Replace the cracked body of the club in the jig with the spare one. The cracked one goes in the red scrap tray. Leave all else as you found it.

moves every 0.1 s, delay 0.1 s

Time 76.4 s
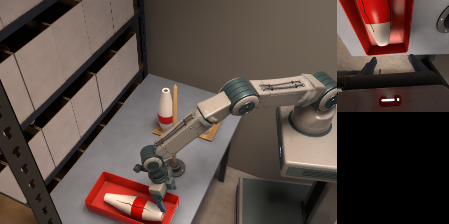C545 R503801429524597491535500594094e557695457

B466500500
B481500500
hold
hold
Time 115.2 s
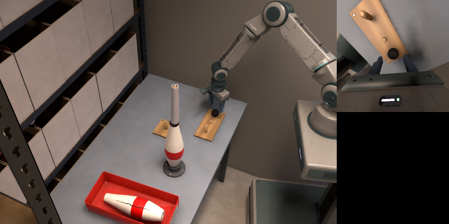C545 R555816567500600500437500578059e604684563

hold
hold
R500513500
R500526500
R499528500
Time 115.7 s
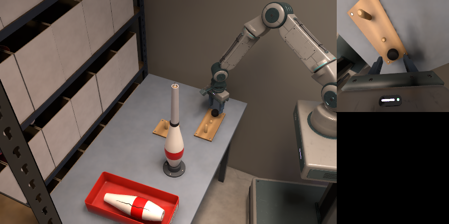C545 R555819567500600500437500578059e603685563

R500520500
R500510500
R500504500
hold
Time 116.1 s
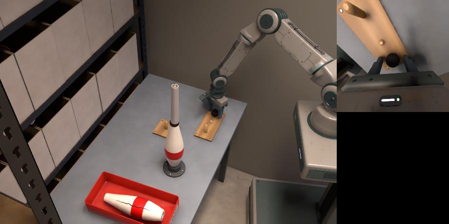C545 R554826567500600500437500578059e599692564

R500500500500500500460
R500500500500500500460
R500500500500500500460
R500500500500500500490
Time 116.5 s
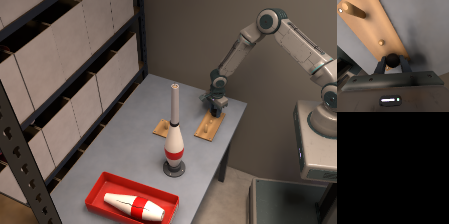C545 R554826567500600500437500578038e599692564

R500500500500500500490
R500500500500500500490
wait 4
R500492500
R500483500
R498469497500497500500
R496460493500493500500
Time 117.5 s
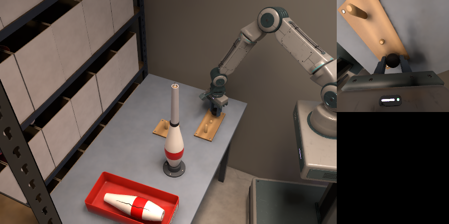C545 R554823567500600500437500578038e601690564

R493460488500487500500
R490465484500483500500
R488468483499481500500e509484497
R488469483499480500500e509486497
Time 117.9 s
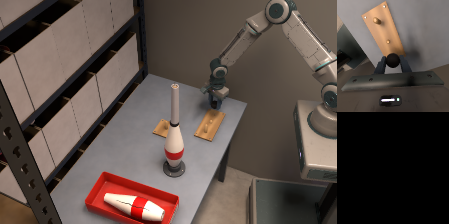C545 R552807562500600500425500566038e605678561

R489470483500480500500e508486496
R489470482500481500500
R489469482500481500500
R489470482500481500500
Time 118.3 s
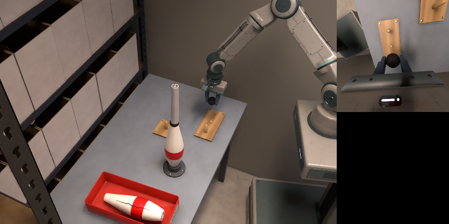C545 R547794555500600500409500542038e608672559

R488470482500481500500
R488470482499481499500
R489470483499481499500
R489469483500480500500
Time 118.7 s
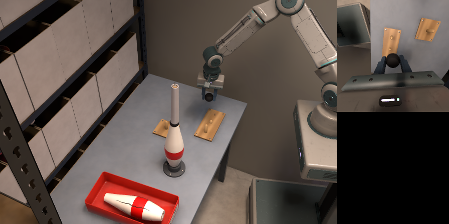C545 R542781547500600500401500514038e610667556

R489469482500480500500
R489470482500481500500
R488470483500481500500e502496497
R488470483499481500500
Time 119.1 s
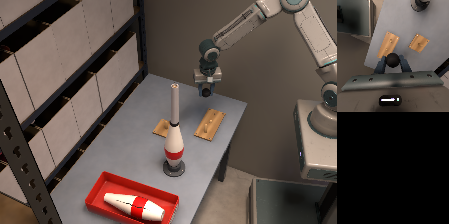C545 R538768540500600500401500485038e611663553

R489470483499481500500
R489470482500481500500
R489470482500481500500
R489470482500481500500
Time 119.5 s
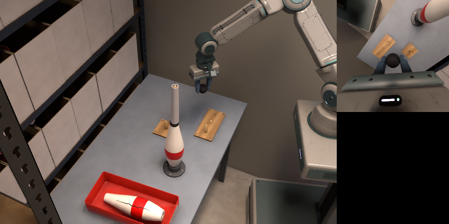C545 R533755532500600500409500458038e611661551

R489470483500481500500
R488469482500480500500
R488470482500480500500
R489470483500481500500
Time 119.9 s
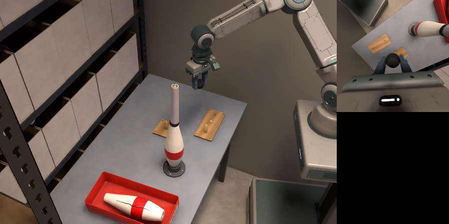C545 R528742525500600500425500434038e610659548

R489470482499481500500e491502495
R489470482500481500500e490503495
R489471483500481499500e489502492
R489470482500481500500e488501490
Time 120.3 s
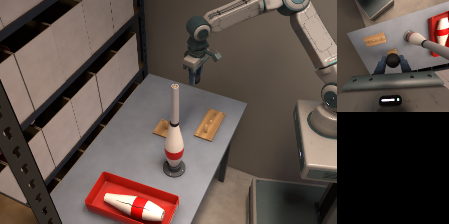C545 R523730517500600500447500415038e606660545

R489469482500481500500e488501489
R489470483500481500500
R488470483500480500500
R488470482500480500500
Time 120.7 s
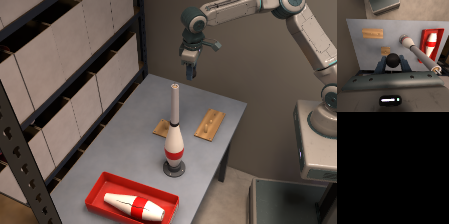C545 R519717510500600500472500404038e601660541

R488471481500481500500
R487474480500481500500
R484479475500481500500
R482484471500481500500
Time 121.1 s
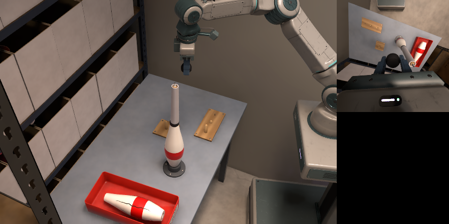C545 R514704502500600500501500400038e595661533

R481492469500484500500
R483498472500488500500
R488501483500493500500
R495501492500496500500
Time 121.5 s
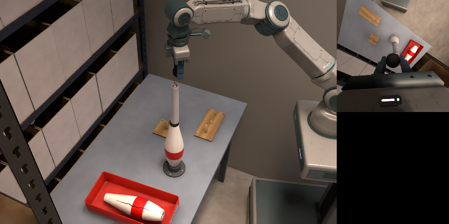C545 R506700489500600500524500403038e585665521

R499500499
hold
hold
hold
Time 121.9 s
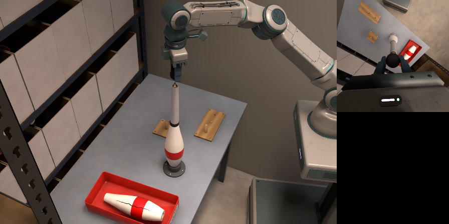C545 R505700487500600500528500404038e583666519

R500500500
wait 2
R499506499
R499513498
R499515498
R499513499
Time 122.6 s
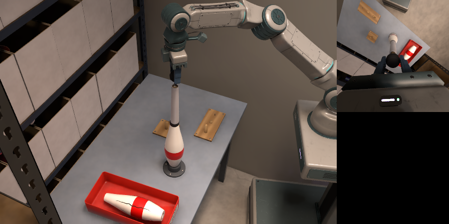C545 R504703487500600500528500404038e583667519

R500511500
R500510500e500504507
Re500504505
R500502500
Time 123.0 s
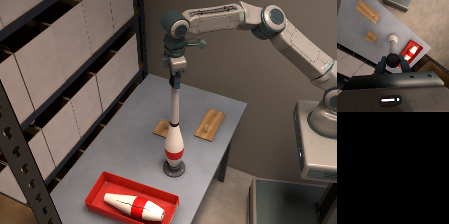C545 R504708487500600500528500404038e583668522

hold
hold
R500502500
R500503500500504500500
R500504500500523500500
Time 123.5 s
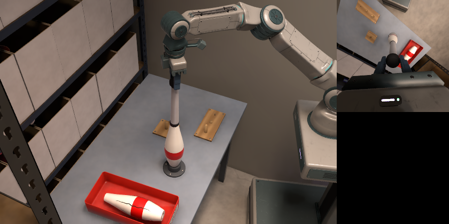C545 R504708486500600500528500404038e583668522

R500504501500543500500
R499504500501554500500
R499503500501556500500e503494495
R499503500501556500500
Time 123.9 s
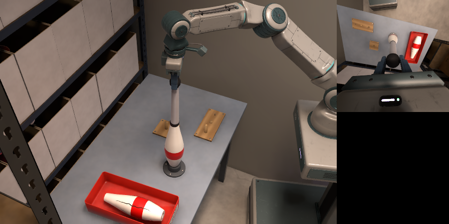C545 R504708487500600499477499403038e584666521

R500503501501556500500
R500503501501557500500
R500503500501557500500
R500503500500557499500e502495493
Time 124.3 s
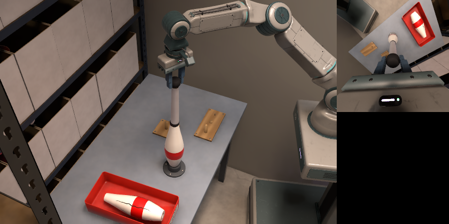C545 R504708487499600500413499450038e586662518

R500503500500556499500
R500503501500556499500
R500503500500557499500
R500503499500557499500
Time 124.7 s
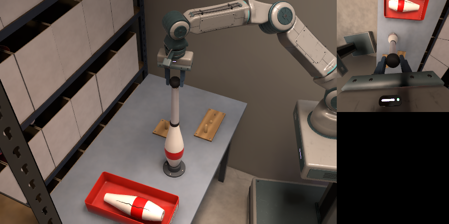C545 R504709487499600500404499529038e588659515

R500503500500556499500e502496492
R500503500500556499500
R500503500500557499500
R500503499500557500500
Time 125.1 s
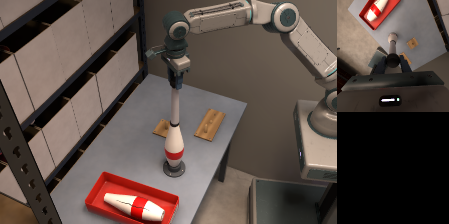C545 R504709487499600500456500590038e589657511

R500503499500556500500e502496493
R500503500500556500500
R500503500500557500500
R500503500500557500500
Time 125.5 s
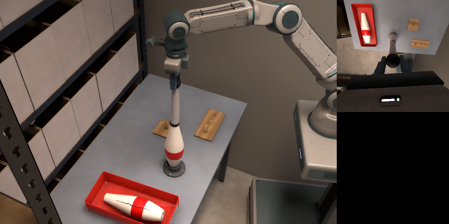C545 R504709487499600500535500594038e590655507

R500503500500556500500
R499503500500556500500
R500503500500557500500e500498493
R500503499500557500500
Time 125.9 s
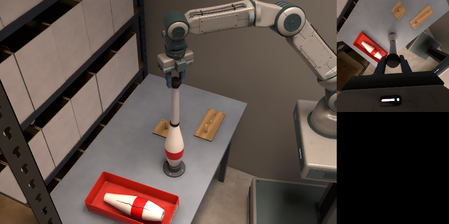C545 R504709487500600500592500538038e591653502

R500503500500556500500
R500503500500556500500
R500503499500557500500
R500503500500557500500
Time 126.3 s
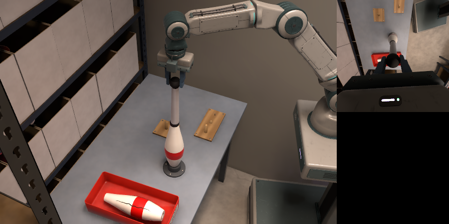C545 R504709487499600500591500459038e592652499

R500503500500554499500
R500503500500540499500
R500503499500526500500
R500503499500518500500
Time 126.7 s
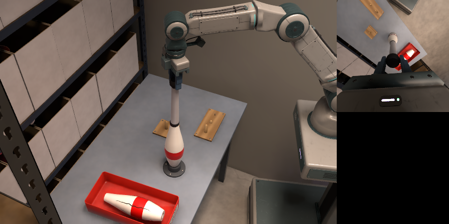C545 R504709487500600500540500409038e592652495

R500504499500517499500e499501489
R500504500500517499500e499502475
R500504499500516499500e499503463
R499503498500514500513e498506462
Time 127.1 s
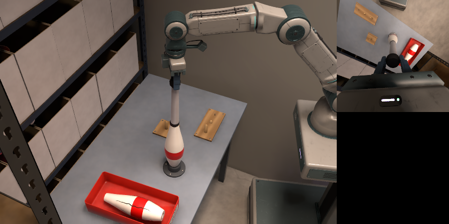C545 R504709487500600500516500401038e592652490

R499503499500509500500
R500502500
hold
R501499500501495500500
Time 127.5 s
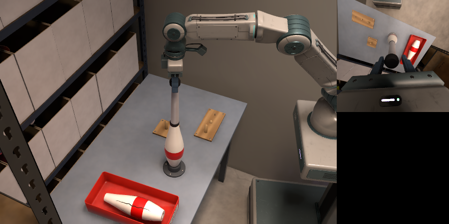C545 R504710487500600499502499400051e592653480

R500499499501475500500
R500499500500455500500
R500498501499446500500
R500498501499445500500
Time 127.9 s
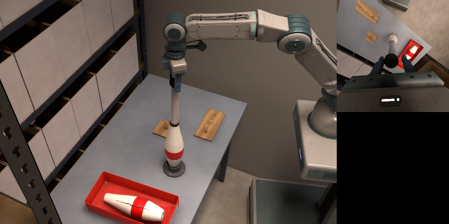C545 R504709486500600500535500406051e592653481

R500499500500444500500
R500499500500444500500
R500499500500444500500
R500499501500444500500
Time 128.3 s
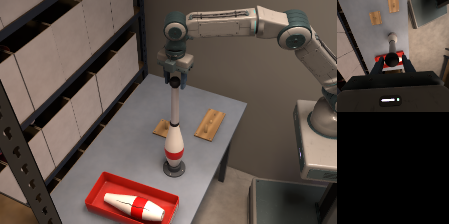C545 R504709486500600500592500462051e592652485

R500500500500444500500
R500500500500445500500
R500500500500445499500
R500500500500444499500
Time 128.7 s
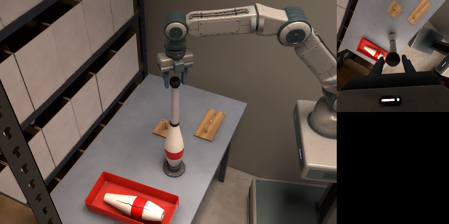C545 R504709487499600500591500541051e592651489

R500500501500444500500
R500500501499444500500
R500500500499445500500
R500500500500445500500
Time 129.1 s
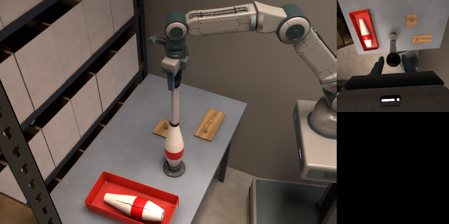C545 R504709487500600500532500595051e592652493

R500500500500444500500
R501500500500444500500
R500500501500444500500
R500500500500444500500
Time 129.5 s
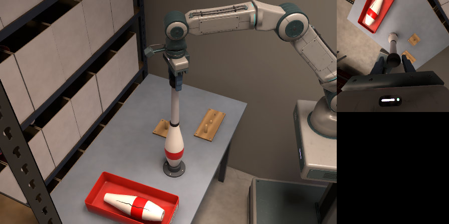C545 R504709487500600500453500588051e592652497

R500500500500445500500
R500500500500445500500
R500500500500444500500
R500500500500444500500
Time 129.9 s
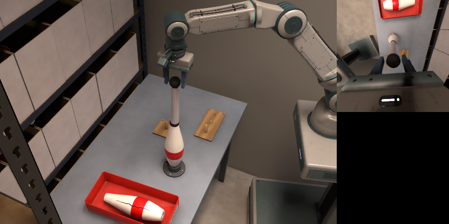C545 R504709487500600500404500526051e591653500

R500500500500444500500
R500500501500444500500
R500500501500445500500
R500500500500445500500
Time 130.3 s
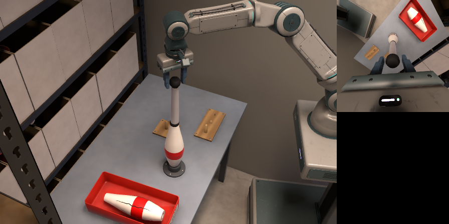C545 R504709487500600500415500447051e591654504

R500500500500444500500
R500500500500448500500
R500500500500462500500
R500500500500475500500
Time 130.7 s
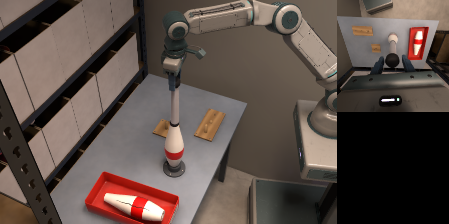C545 R504709487500600500478500402051e590655508

R500500500500481500500
R500500500500483500500
R500501500500483499500e496507510
R501501499500483499500e491515523
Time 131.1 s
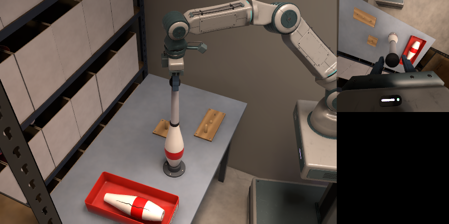C545 R504709487500600500511500401051e589656509

R500500501500488500500e492516523
hold
hold
R500500499500500500460
